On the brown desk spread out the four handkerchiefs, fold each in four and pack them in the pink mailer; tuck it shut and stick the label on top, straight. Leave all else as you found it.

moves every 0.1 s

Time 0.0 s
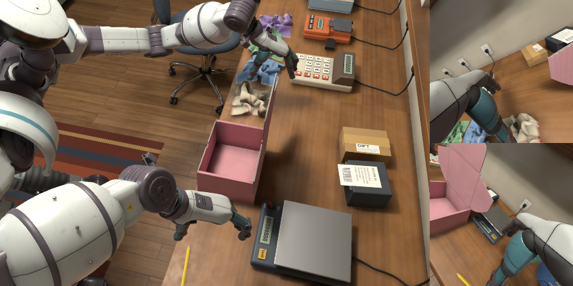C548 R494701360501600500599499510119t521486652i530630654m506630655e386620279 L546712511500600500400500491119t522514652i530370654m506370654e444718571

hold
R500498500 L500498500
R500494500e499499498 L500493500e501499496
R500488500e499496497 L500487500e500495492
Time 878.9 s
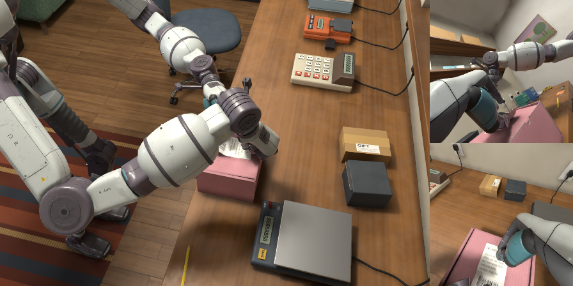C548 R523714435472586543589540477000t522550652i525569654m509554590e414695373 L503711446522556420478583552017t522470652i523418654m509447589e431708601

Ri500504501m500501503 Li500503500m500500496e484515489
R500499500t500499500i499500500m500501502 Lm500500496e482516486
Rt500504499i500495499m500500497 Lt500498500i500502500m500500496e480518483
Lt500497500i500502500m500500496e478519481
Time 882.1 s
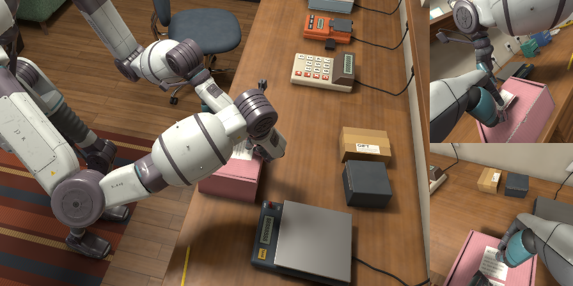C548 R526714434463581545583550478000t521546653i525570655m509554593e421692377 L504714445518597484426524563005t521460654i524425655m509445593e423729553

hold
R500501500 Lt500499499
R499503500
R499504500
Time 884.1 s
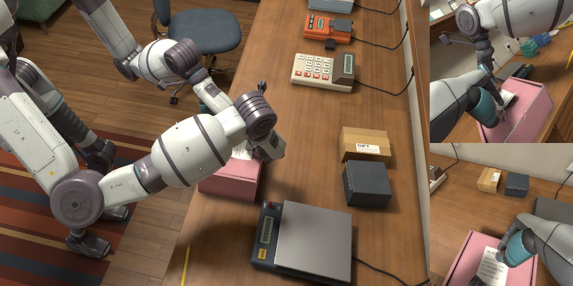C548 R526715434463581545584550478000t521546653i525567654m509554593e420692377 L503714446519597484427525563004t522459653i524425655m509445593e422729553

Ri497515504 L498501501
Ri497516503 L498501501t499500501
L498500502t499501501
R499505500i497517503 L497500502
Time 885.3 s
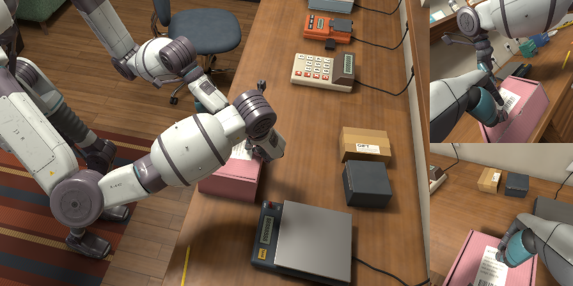C548 R526715434463581545584550478000t522546653i524569655m509554593e420692377 L499714448519597484427525563004t521459654i524424655m509445593e419729555

hold
R501505499
hold
L502501499
Ri497518503
L502501499
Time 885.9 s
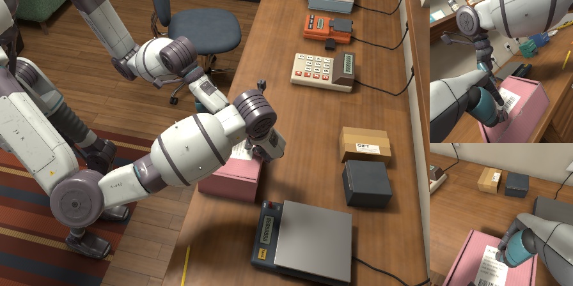C548 R526715434463581545584550478000t522546653i524570655m509554593e420692377 L500714448519597484427525563004t521459654i524424655m509445593e420729555

hold
hold
R501505499 L501496502
L500490506t500501500i500499500
L500483512t500505500i499496500
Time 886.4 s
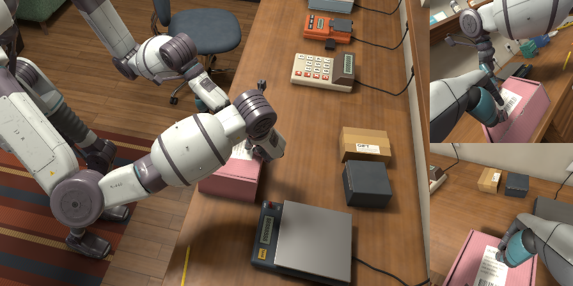C548 R526715434463581545584550478000t522546653i524570655m509554593e420692377 L500711450519597484427525563005t521460654i524424655m509445593e420729556

Ri497518502 L499478519501501501500t500508500i499492500
L500475529501504501500t500510500i499490500
L501477537500507501500t500509500i499491500
L502480543500508501500
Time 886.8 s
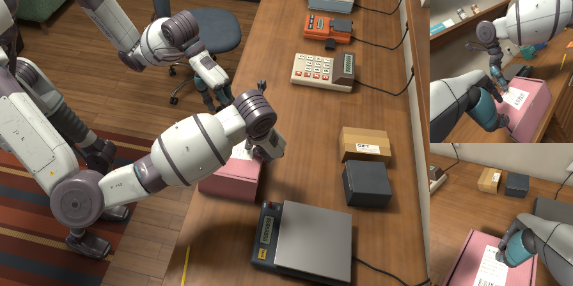C548 R526715434463581545584550478000t522546653i524572654m509554593e420692377 L499701463517597483431524568021t521471654i522413655m509445593e425726564

Ri497515503 L504484546500508501500t500499500i500501500
L506487546500509501500t500501500i500499500
Ri498514503 L508490546500509501500t500504500i499496500
L509491546500509500500t500509500i499492500
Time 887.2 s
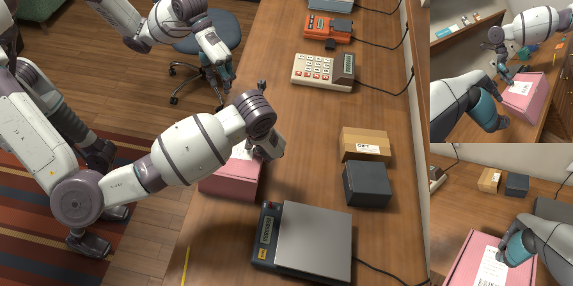C548 R526715434463581545584550478000t522546653i524572654m509554593e420692377 L502695482515597481440524576025t521473654i522410655m509445593e427719583

L510493545500509500500t500511500i499490500e495481542
L509495542500508501500t500511500i499490500e494483536
Ri498514504 L509497536500507501500t500509500i500492500e495485529
L507499526500505501500
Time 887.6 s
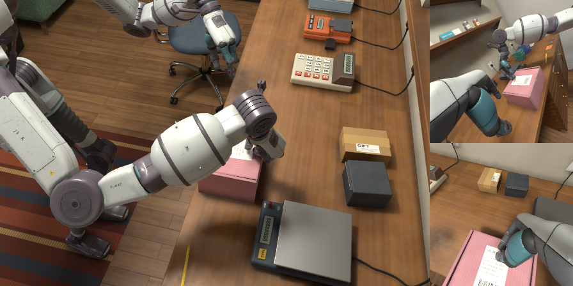C548 R526715434463581545584550478000t522546653i524570655m509554593e420692377 L505693499513597479449524583044t521486654i521398655m509445593e425712599

L505500515501503500500
L503502507
Ri497517503
L502501500500500501500
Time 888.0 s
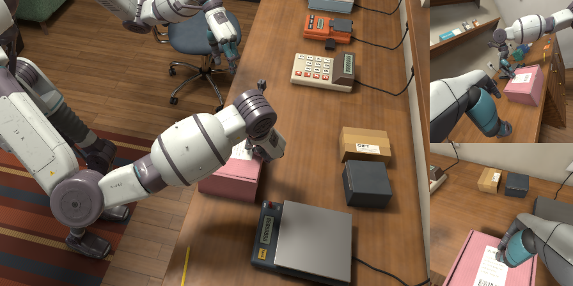C548 R526715434463581545584550478000t522546653i524569656m509554593e420692377 L506693502512597480451524584046t521487654i521397655m509445593e424710603

Ri497517502 L501500499
R501505500i498516502
R501501500t500502500i499504501 L501501499
Rt500505500i500497501
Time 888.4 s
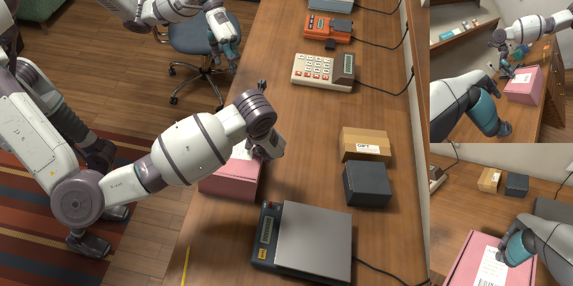C548 R526714434463581545583550478000t522547653i524571656m509554593e420692377 L506693501512597480451524584046t521487654i521397655m509445593e424710603

R500501501t500505500i501494500
R496499502t500504499i501493498m500500499
R492496503t500506498i501491497m500500496
R487496503t500504499i501494499
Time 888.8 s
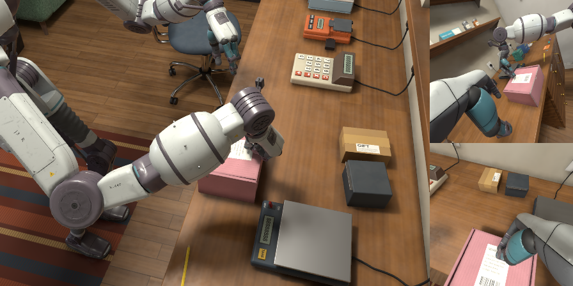C548 R524713435463581545584550478000t522550653i525566655m509554591e420692376 L506693501512597480451524584046t521487654i521397655m509445593e425710603

R483498504t500504499m500500496
R481500504m500500496
R482501505
R484502504t500503499m500500498
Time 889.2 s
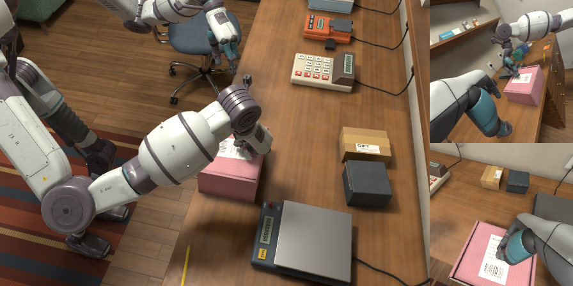C548 R516713437463582545584550477000t521550653i525566655m509554586e415695374 L506693501512597479451524584046t521487654i521397655m509445593e424710603

R488503503i501496499
R493503502
R497504501
R499503500
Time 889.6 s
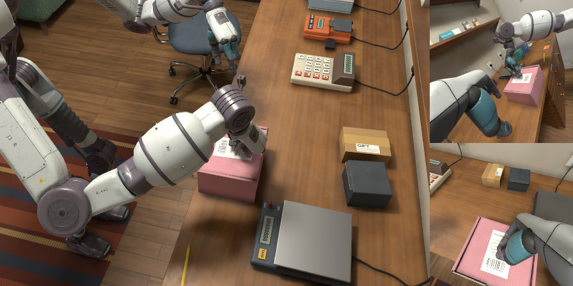C548 R513715438463581545584550477000t521550653i525566656m509554586e412697374 L506693501512597480451524584046t521487654i521397655m509445593e424710603

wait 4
R500501500t500503499
Ri500497499
hold
R500501500
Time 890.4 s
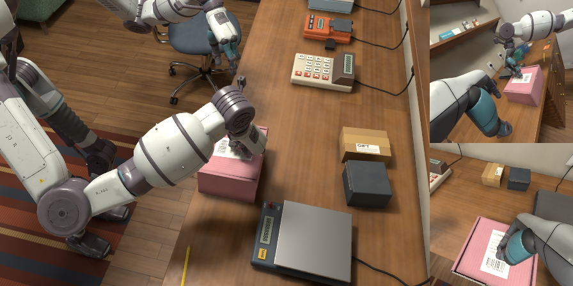C548 R513715438463581545583550478000t521550653i525566655m509554586e412697374 L506694501512597480451524584046t521487654i521397655m509445593e424710603

R500502500
hold
Rt500502498
R500501501i501497499
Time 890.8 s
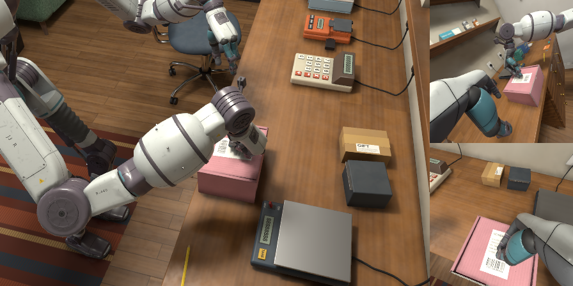C548 R513715438463581545583550478000t521549653i525566655m509554586e412697374 L506694501512597480451524584046t521487654i521397655m509445593e424710603

hold
R500501500t500503499
R500501499
hold
R500502500
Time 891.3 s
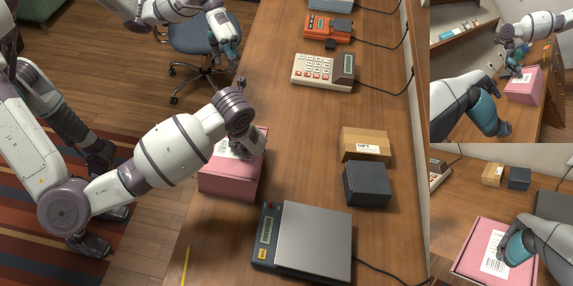C548 R513716438463581545584550478000t521549652i526565655m509554586e412697374 L506694501512597480451524584046t521487654i521397655m509445593e424710603

hold
R500500500
Rt500503499
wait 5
R499501500
hold
R500501500
R500502500
Rt500502499
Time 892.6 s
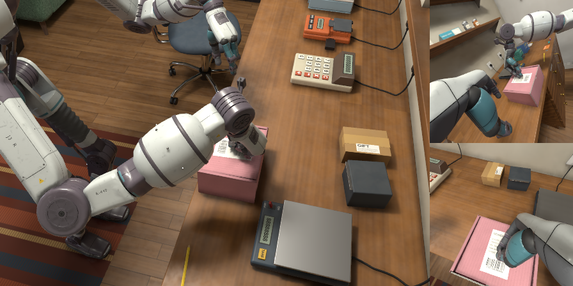C548 R513716438463581545584550478000t521548652i526565655m509554586e412697374 L506694501512597480451524584046t521487654i521397655m509445593e424710603

Ri500499500
hold
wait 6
R500500500
R500498501
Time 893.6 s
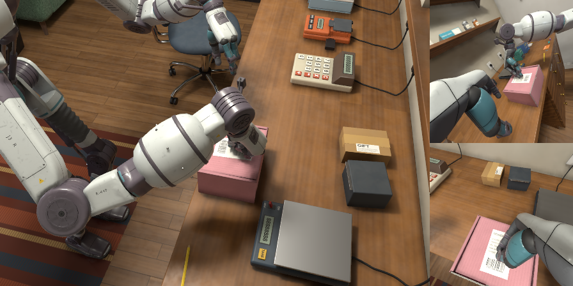C548 R513716438463581545583550478000t521548652i526564655m509554586e412697374 L506694501512597480451524584046t521487654i521397655m509445593e424710603

R503497503
R506497504
R507499505
R507500505
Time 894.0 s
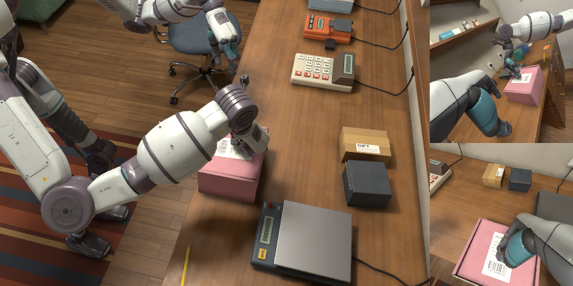C548 R516715440463581545583550478000t521548652i526565655m509554586e414697375 L506694501512597480451524584046t521487654i521397655m509445593e424710603

R505501504
R503501502
R501502501
R500502500
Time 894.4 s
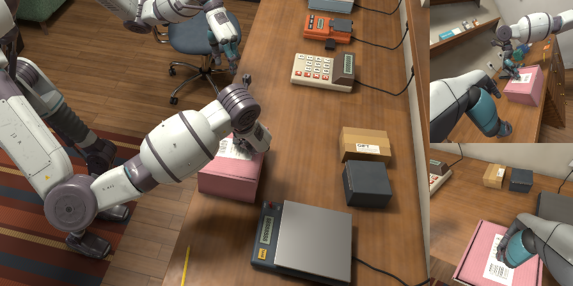C548 R517716440463581545583550478000t521548652i526565655m509554586e415696377 L506694501512597480451524584046t521487654i521397655m509445593e424710603

R500502500t500503499
R500502500
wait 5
R499500500
R500499501
R501498504
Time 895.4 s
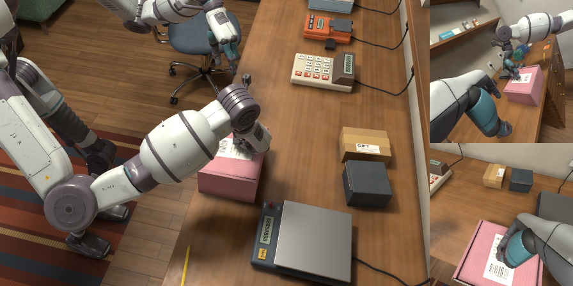C548 R517716441463581545583550478000t521548652i526565655m509554586e415697377 L506694501512597480451524584046t521487654i521397655m509445593e424710603

R502497508
R502498510
R502500510
R501501507
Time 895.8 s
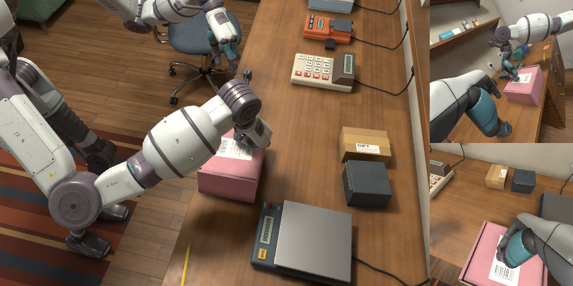C548 R518715445463581545583550478000t521548652i526565655m509554586e417697379 L506694501512597480451524584046t521487654i521397655m509445593e424710603

R501501504
R500502501
R500503500
Ri500498499
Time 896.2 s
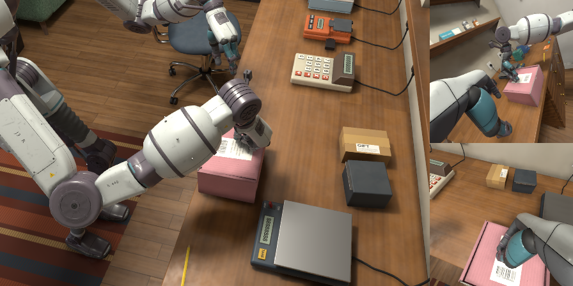C548 R518716445463581545583550478000t521548652i526564655m509554586e417697379 L506693501512597480451524584046t521487654i521397655m509445593e424710603

R500502500
hold
Rt500503500
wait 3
R500500500
R501499500
R507498498
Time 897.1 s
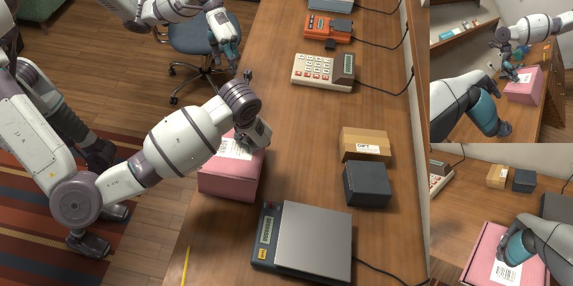C548 R518716445463581545583550478000t521549653i525565655m509554586e417697379 L506694501512597480451524584046t521487654i521397655m509445593e424710603

R513497496i501499500
R517498496
R516500496
R512501498
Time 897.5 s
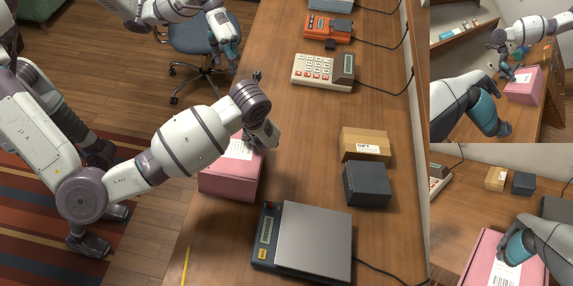C548 R524715443463581545583551478000t521549653i526566655m509554586e421695381 L506694501512597480451523584046t521487654i521397655m509445593e424710603

R506501499i500497499
R502502500
R500503499
R500503499
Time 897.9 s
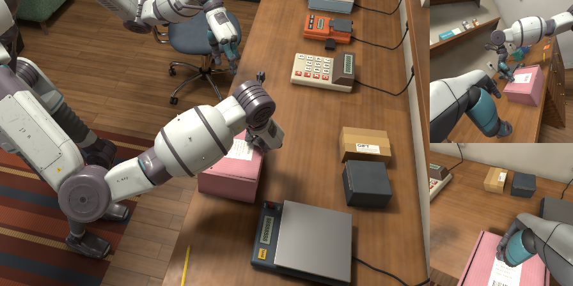C548 R526715443463581545583550478000t521549653i526565655m509554586e422694381 L506693501512597480451524584046t521487654i521397655m509445593e424710603

R500503500
R500503500i500499500
hold
hold
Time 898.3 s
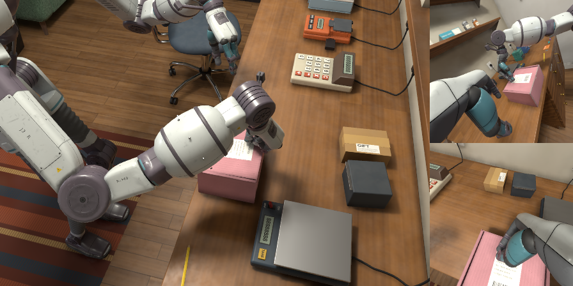C548 R526716443463581545584550478000t521548653i526563655m509554586e422694381 L506694501512597480451524584046t521487654i521397655m509445593e424710603

Ri500501500
hold
Rt501502499i500503501
Rm500500501
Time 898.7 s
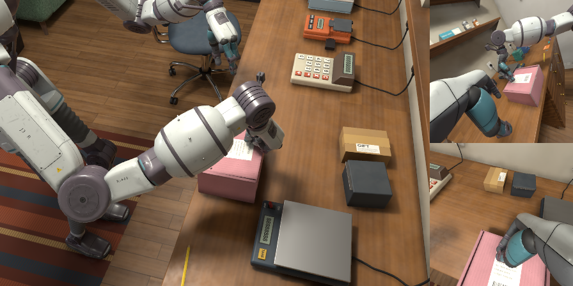C548 R526716443463581545583550478000t521547653i526562655m509554586e422694381 L506694501512597480451524584046t521487654i521397655m509445593e424710603

Rt500503499m500500502
Rt500504498i500502500m500500501
R500500500
R499499498m500500499
R497498487
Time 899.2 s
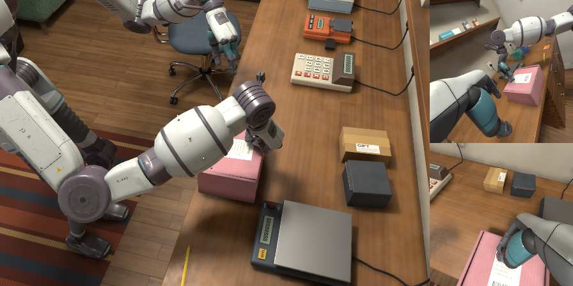C548 R526715443463581545583550478000t521548652i526565655m509554587e422694381 L506694501512597480451524584046t521487654i521397655m509445593e424710603

R495497475m500500499
R493498469t500502500m500500499
R493500470
R496501479
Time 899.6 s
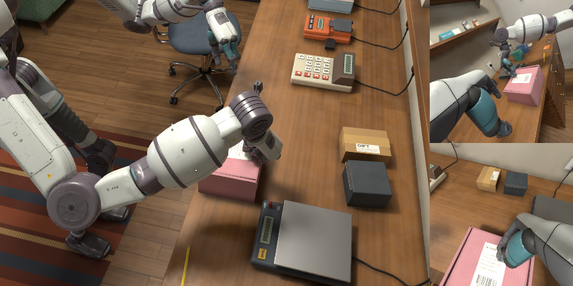C548 R523715431463581545583550478000t521549652i526566655m509554586e417693375 L506693501512597480451524584046t521487654i521397655m509445593e424710603

R498501488
R499502497
R500503500i500498500
R500503500
